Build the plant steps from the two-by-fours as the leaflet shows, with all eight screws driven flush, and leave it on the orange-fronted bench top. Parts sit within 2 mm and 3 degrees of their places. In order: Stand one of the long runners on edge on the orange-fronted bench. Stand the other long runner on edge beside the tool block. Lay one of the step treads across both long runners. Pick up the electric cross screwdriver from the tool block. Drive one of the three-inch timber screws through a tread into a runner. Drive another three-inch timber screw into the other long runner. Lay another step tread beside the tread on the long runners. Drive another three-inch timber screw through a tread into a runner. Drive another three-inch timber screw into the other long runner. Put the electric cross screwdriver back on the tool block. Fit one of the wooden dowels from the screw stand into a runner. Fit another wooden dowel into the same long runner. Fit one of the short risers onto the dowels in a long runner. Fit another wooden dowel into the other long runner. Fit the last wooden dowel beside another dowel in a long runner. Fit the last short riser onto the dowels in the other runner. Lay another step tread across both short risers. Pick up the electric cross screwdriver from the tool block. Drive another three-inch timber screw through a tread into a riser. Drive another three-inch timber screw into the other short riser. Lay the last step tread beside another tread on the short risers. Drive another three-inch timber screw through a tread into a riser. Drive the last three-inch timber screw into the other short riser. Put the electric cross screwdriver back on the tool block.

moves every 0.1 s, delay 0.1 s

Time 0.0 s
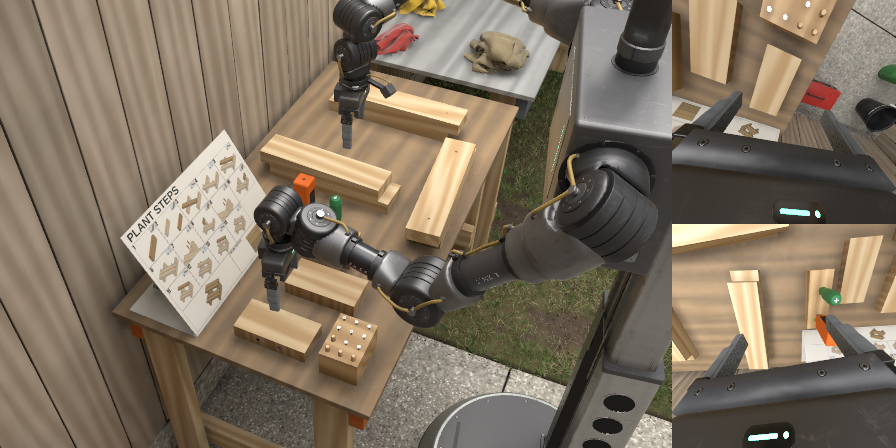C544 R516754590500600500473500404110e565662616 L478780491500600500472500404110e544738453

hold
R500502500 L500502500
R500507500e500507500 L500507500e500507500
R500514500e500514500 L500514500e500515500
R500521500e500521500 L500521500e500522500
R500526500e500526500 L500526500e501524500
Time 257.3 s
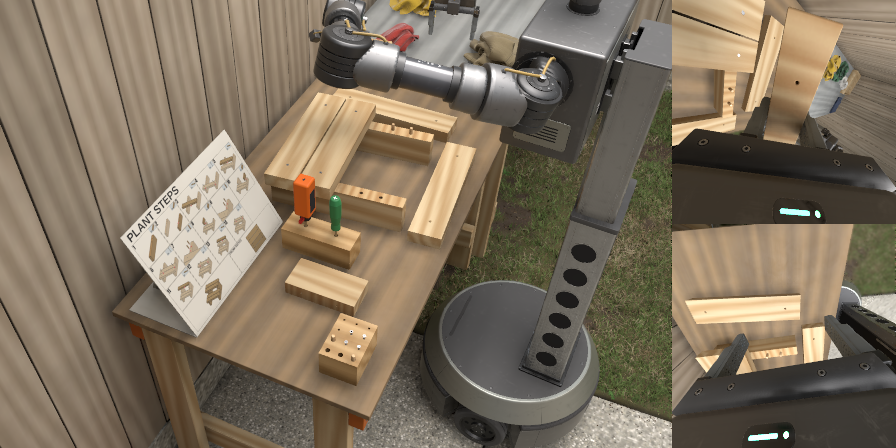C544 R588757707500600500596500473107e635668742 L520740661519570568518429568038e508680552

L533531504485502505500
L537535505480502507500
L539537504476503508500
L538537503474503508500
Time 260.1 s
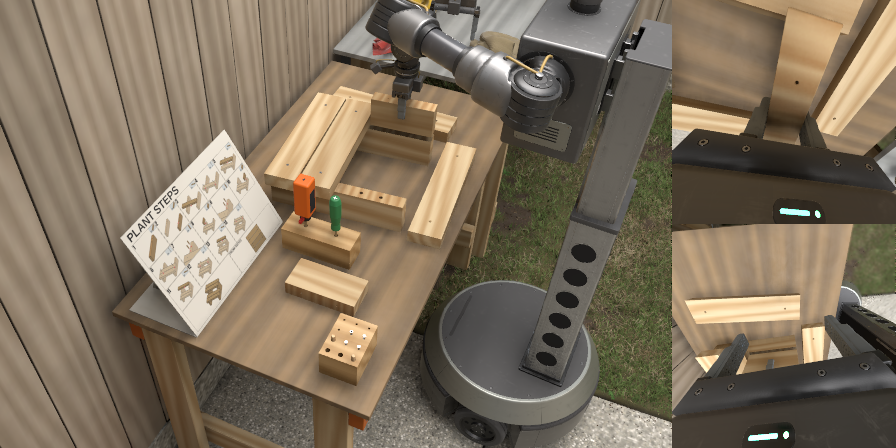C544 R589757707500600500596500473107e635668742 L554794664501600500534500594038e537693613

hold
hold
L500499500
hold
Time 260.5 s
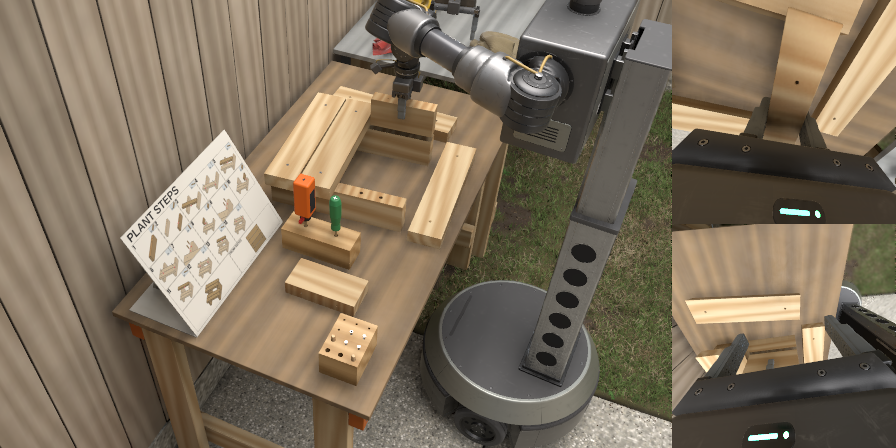C544 R589757707500600500596500473107e635668742 L554794664501600500534500594038e537693613

hold
hold
hold
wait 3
R498503493500491500460 L500499500500500500515
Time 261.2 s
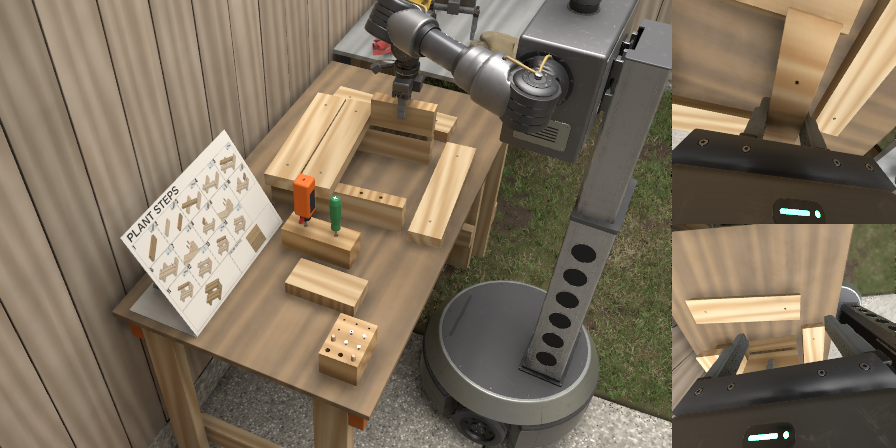C544 R589757707500600500596500473107e635668742 L554794664501600500534500594038e537693613

R495505486500480501460 L500497500
R493507480500469501460 L500485500
R492507479500464501460 L498471500
R493508479500460501460e480501491 L491464502500500499500
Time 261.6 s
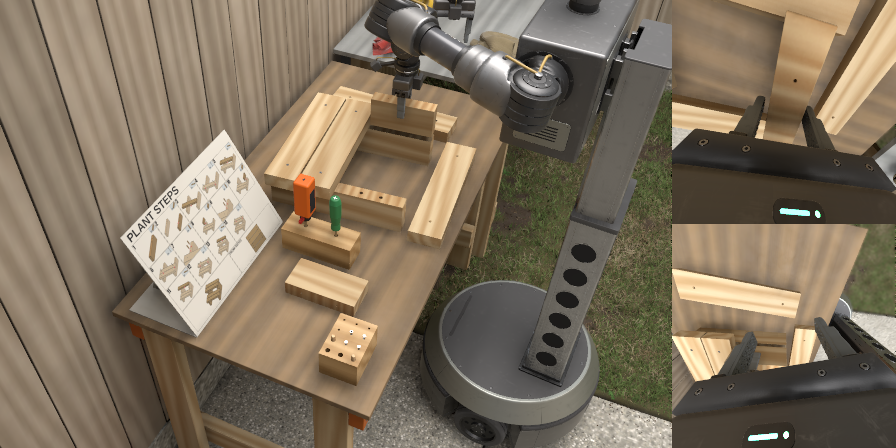C544 R587759702499600500600501501074e631668740 L553790664501600500534500594053e537692613

R493507480500458502460 L481465506501500497460
R493507481501457502460 L472479510501500494460
R493507482501457502460 L467494511502500492460
R493507483501457501465 L469504510501500493466
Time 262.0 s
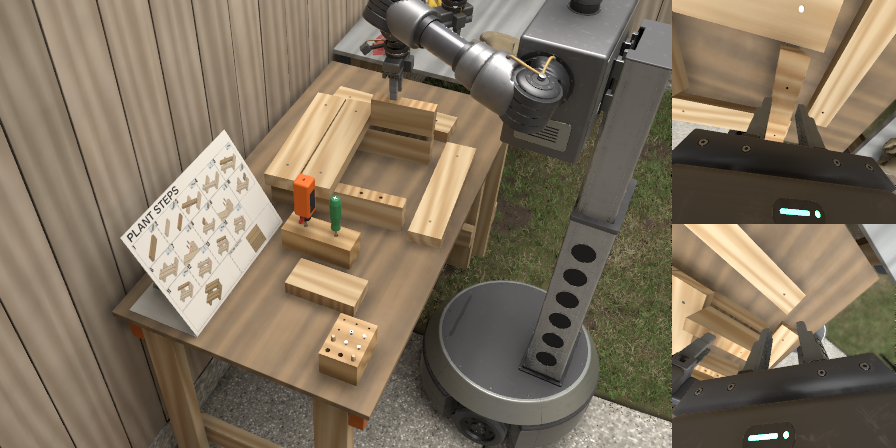C544 R584762694497600500584502554028e623669737 L546779667506600501534497594027e535684610

R493506484501457501500e484501491 L474505509501500495500
R494505484501457501500e485500491 L486503506
R495505484501457502500e486500491
R495505484501456502500
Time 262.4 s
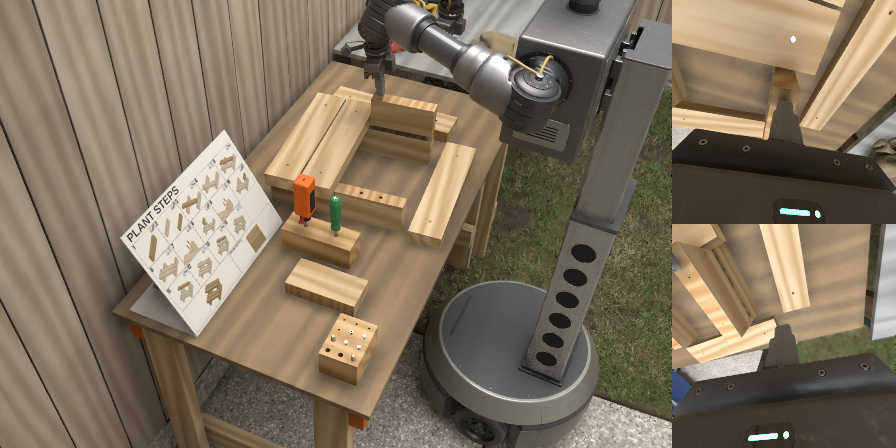C544 R581764688496600499541502591000e617670734 L537781670512599502534494594000e535688610

R495505485502456502500
R494505485502457502500
R494506485502457502500
R495506485502457502500e486504490
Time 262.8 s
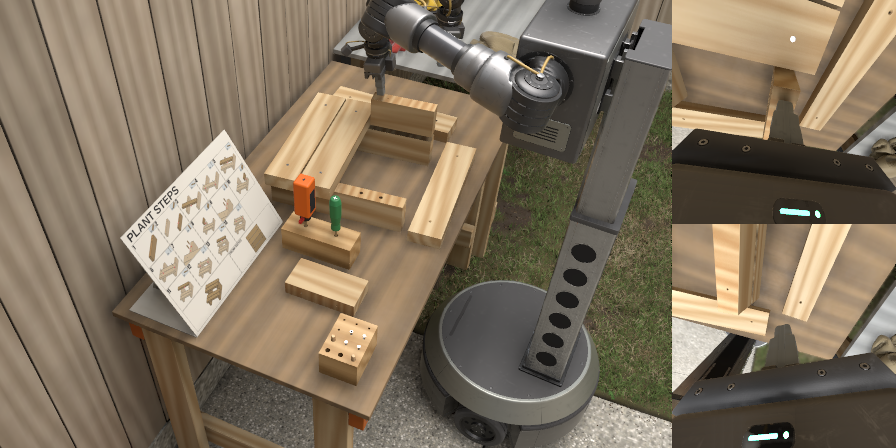C544 R579766682494600499484500599000e611671731 L537781670512599502534494594000e535688610

R495505485502457502500e487501490
R495505484503457502500
R494506485503457502500
R494506484503456502500
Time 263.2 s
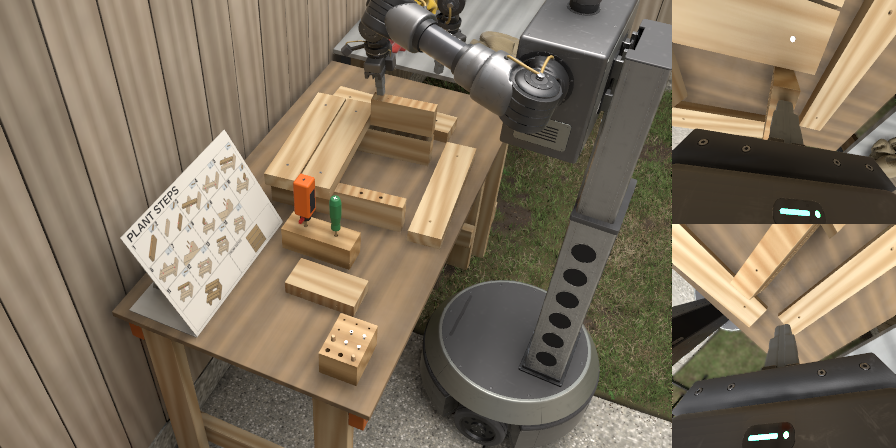C544 R577768676493600499433496574000e606672727 L537781670511599502534494594000e535688610

R494506484503456502500
R494506484503457502500e486502487 L500500500
R494506484504458502500
R494507483504458502500
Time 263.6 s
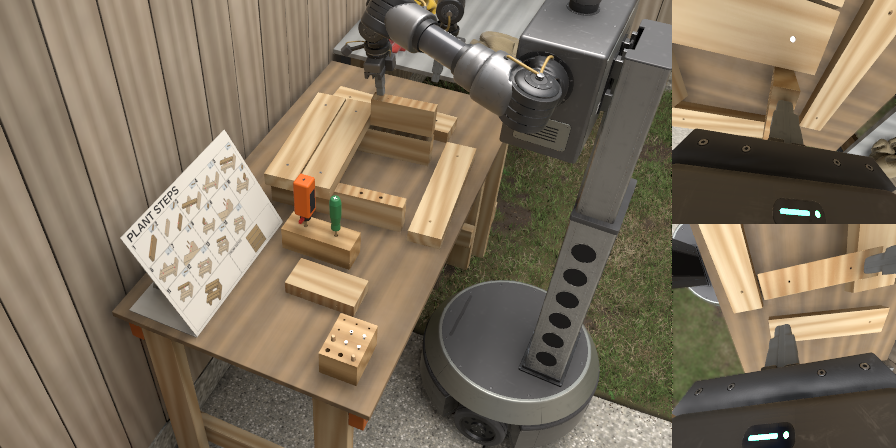C544 R574771670491600498403492524000e600674723 L537781670512599502534494594000e535688610

R493507481504457502500
R493509481503458502500
R493509481503460502500
R494510483503465502500
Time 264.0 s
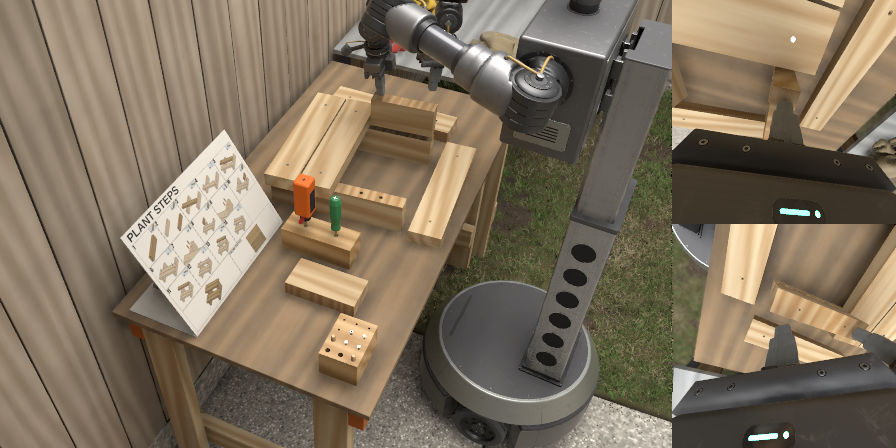C544 R572774663490599498406489468000e594677717 L537781670511599502534494594000e535688610

R494511485503471502500e486506483
R496514489503479501500e488508487
R498516493502487501500
R499512497
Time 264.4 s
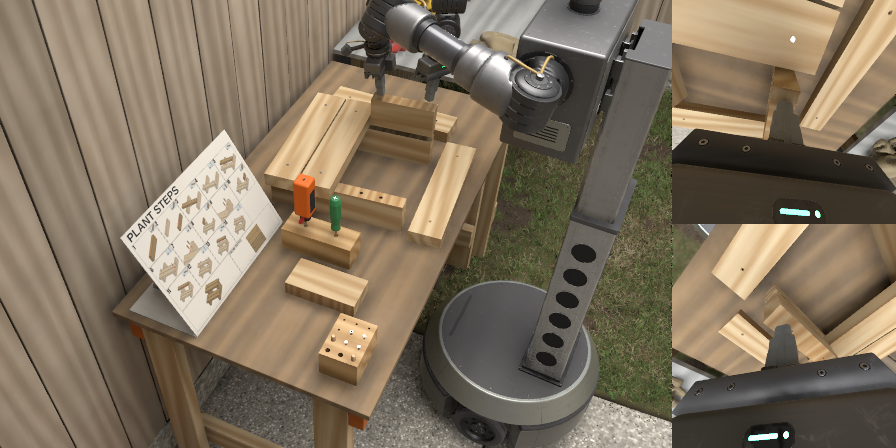C544 R570779658489599498423490437000e589680712 L537781670511599502534494594000e535688610

R500505499500498500500
hold
hold
hold
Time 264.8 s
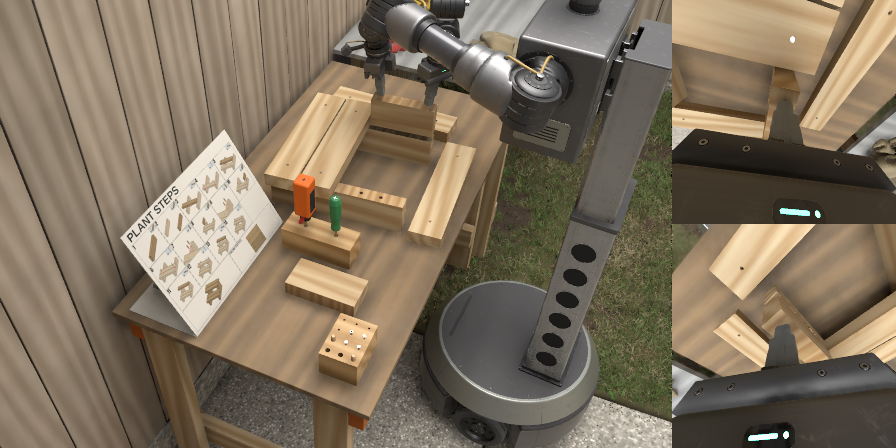C544 R569781658489599498425490434000e588682711 L537781670512599502534494594000e535688610

hold
hold
R499500501 L500501500
hold
hold
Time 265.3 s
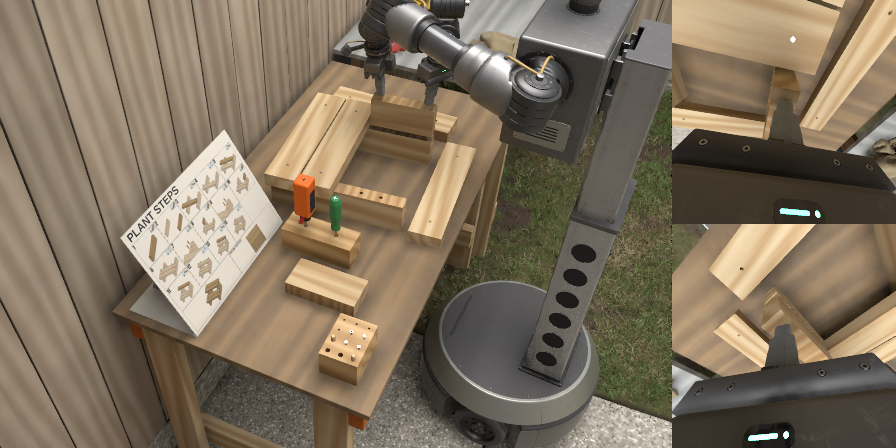C544 R569781658489599498425490434000e588682711 L537781670512599502534494594000e535688610

R500500499
hold
hold
R500505500 L500504500
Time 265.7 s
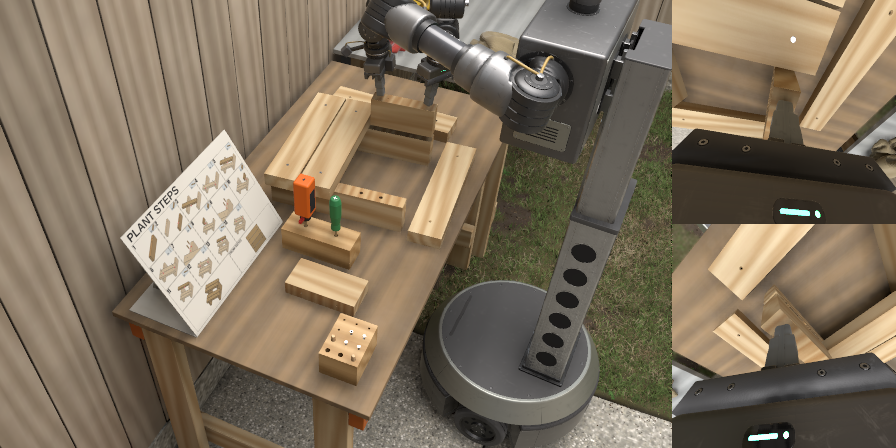C544 R569781658489599498425490434000e588682711 L537781670512599502534494594000e535688610

R500509500 L500509500
R501513500 L500513500
R500512500 L500513500
R500515500 L500515500
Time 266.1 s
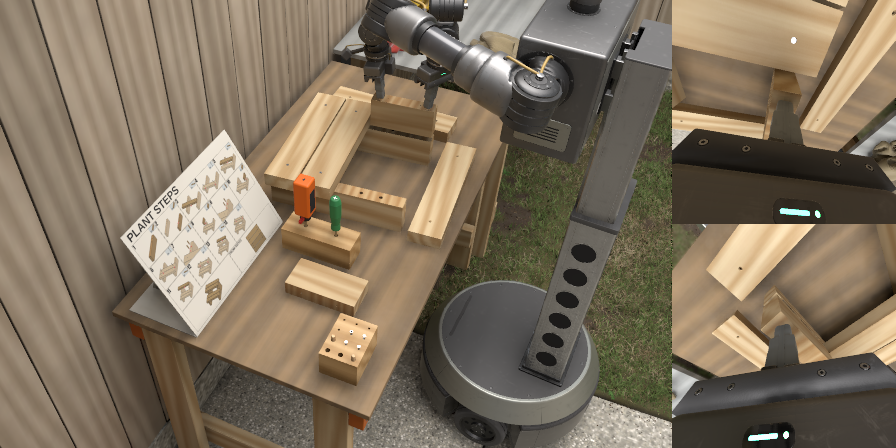C544 R569784658488599498425490434000e587685711 L537784670511599502534494594000e535690611

R500517500 L499518500
R500516500
L500514500
hold
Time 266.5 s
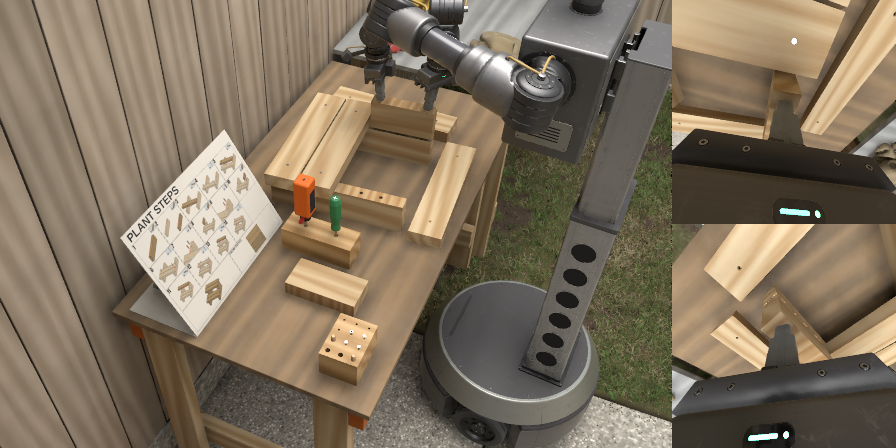C544 R569785658488599499425490434000e587687711 L537785670510599503534494594000e535691611

hold
R500516500 L499518500
R500520500 L499522500
R500523500 L500525500
R500524500 L500527500
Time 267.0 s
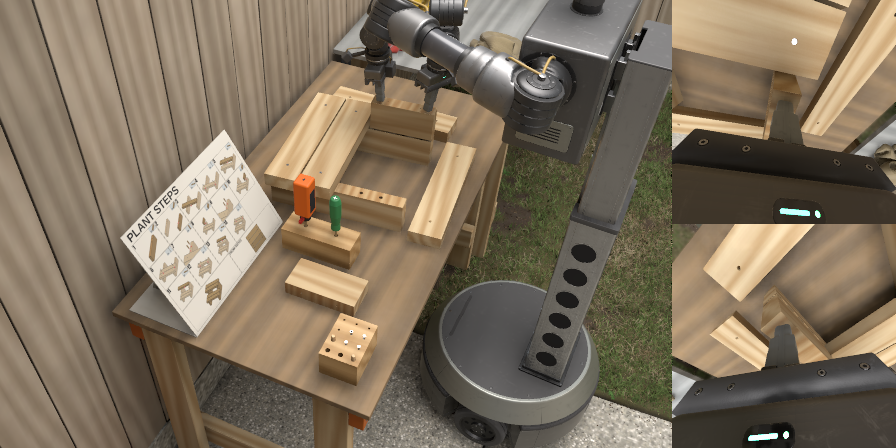C544 R569786658488599499425490434000e586687711 L537786670510599503534494594000e535692612

L499527500
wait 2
R500521500
R500522500
hold
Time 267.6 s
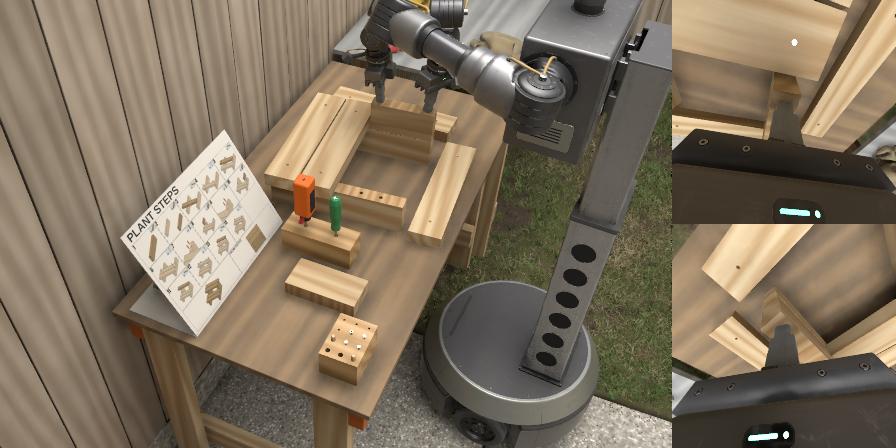C544 R569787658487599499425490434000e586688711 L537787670509600503534494594000e535693612

hold
R500503500 L500505500
R500485502498502499500 L499486496499500497500
R503474508497515499500e511475509 L496472478499494498500e480473475
R507469514496529499500e516472515 L493462457499488500500e469466456
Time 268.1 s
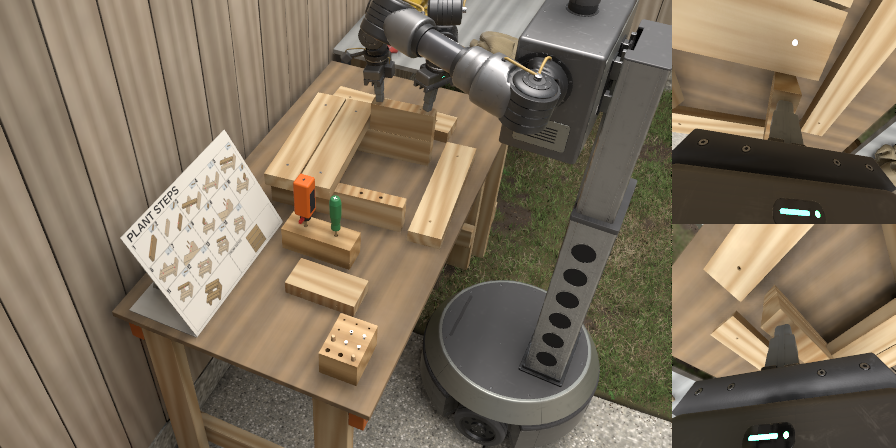C544 R569785659489599498424490436000e587687711 L536785669511599502533495594000e535692611

R512477516496539498500 L493467440498482501500e463472446
R510484518496542498500 L490476435498478501500e464481441
R507490520496543498500 L487484437497476501500e469487442
R505492521496544498500 L486487439497475502500e474489442
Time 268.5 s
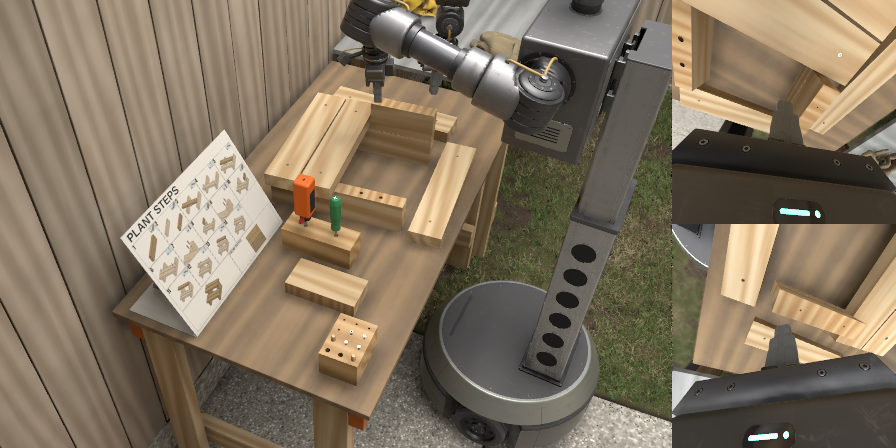C544 R573775665489599498402489482000e593678717 L533773647509600503509496599000e522681592

R506492519496545498500 L488486439497473502500e480489445
R508492516496544498500 L490485438497472502500
R508492515496545498500 L490484438497472502500
R507493515497545498500 L489486438498473502500
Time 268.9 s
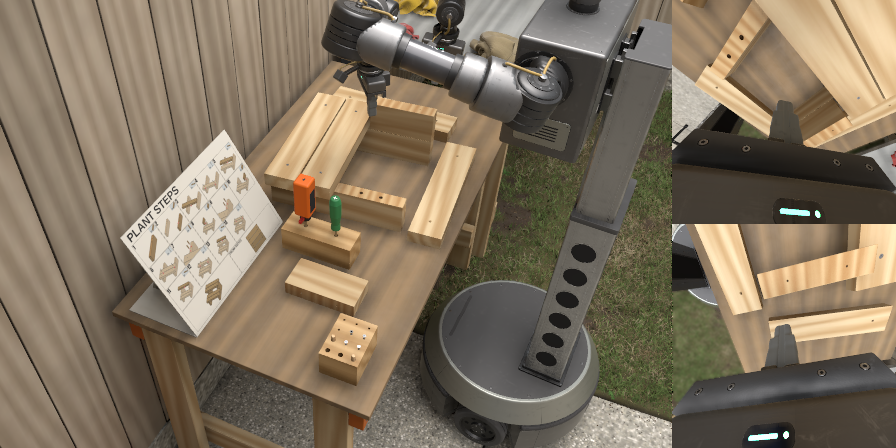C544 R575772672491600498409492540000e600676723 L528767624505600502474499597000e513676570

R506493516497545498500 L487486438498473502500e497482442
R506494516497544498500 L487486439498474502500e502478441
R507493515497544498500 L488485438498476502500e506480441
R508493515497545498500 L490485440499479502500
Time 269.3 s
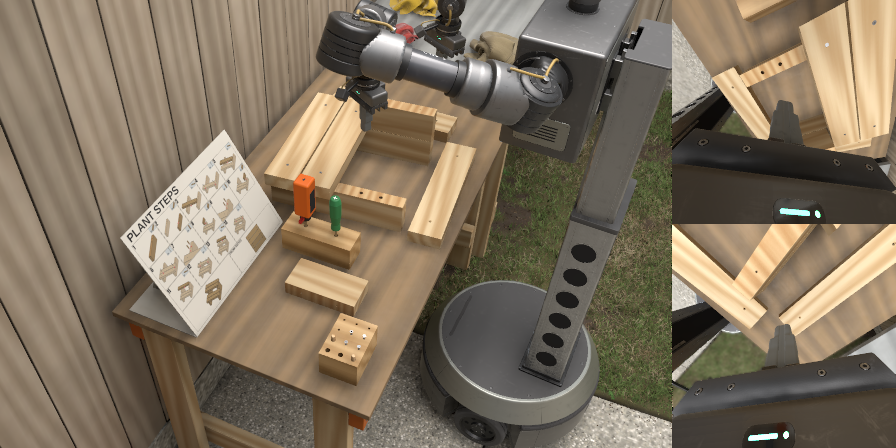C544 R577769678493600499447497585000e606674728 L523761601502600501442500582000e511670547

R507493515498545498500e514494509 L491486445499484501500
R506494515498545498500e514493508 L492490454499488501500
R505494515498544498500e514493507 L494494471
R506493516498545499500
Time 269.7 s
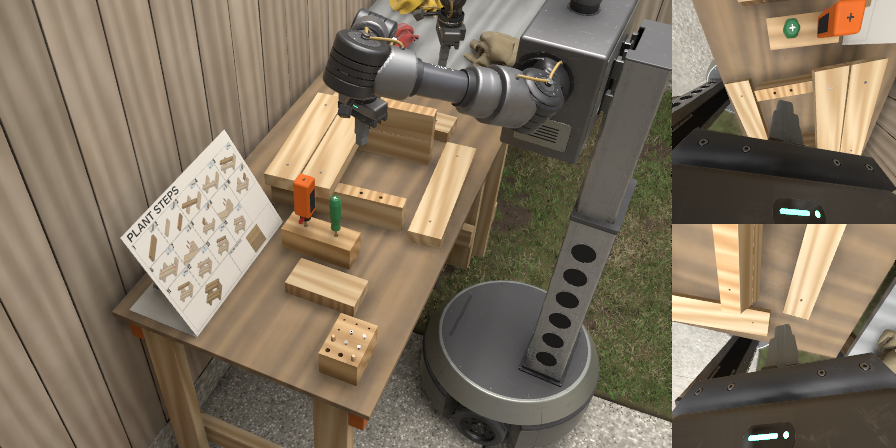C544 R580766684495600499504501600000e612672731 L520756580499600501427499568000e513667525

R507493517498545499500
R507493517498544499500 L501500502500500500500
R507493517499544498500
R507493516499544498500e515494506
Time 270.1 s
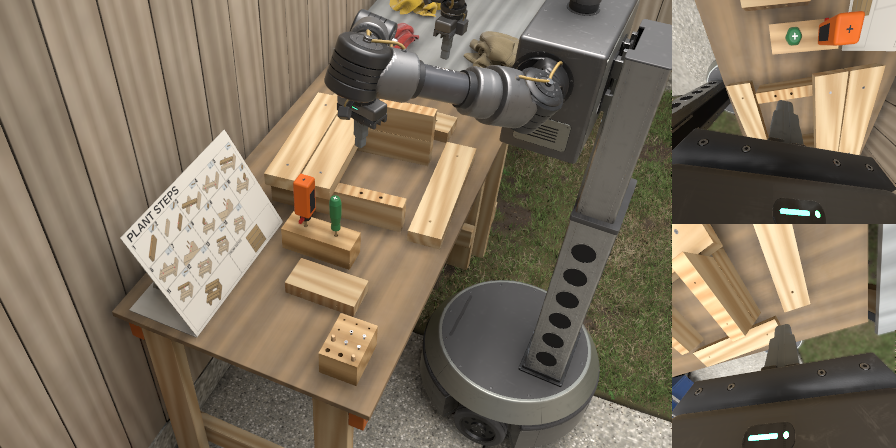C544 R583764690495600499560503580000e618670735 L520756580499600501426499567000e514667522

R507492516499545498500
R507492517499545499500
R508492519499543499500
R508491520500541499500
